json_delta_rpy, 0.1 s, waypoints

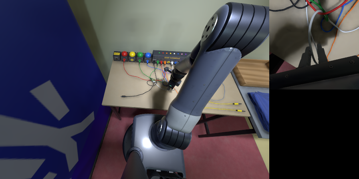R 397 -72 68, 1 0 -100, 87 -50 1, 19. Base. Head 5 62. Camera 4 159 729, 47 4 -88, 9 -100 0

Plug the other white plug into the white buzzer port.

{"arm": {"position": {"x": -3.4, "y": -4.3, "z": -55.5}, "rotation": {"roll": 0.1, "pitch": 0.1, "yaw": 1.3}}, "base": {"forward": 0.1, "left": -0.1, "turn_left": 0.0}, "head": {"pan": -0.2, "tilt": -0.1}}
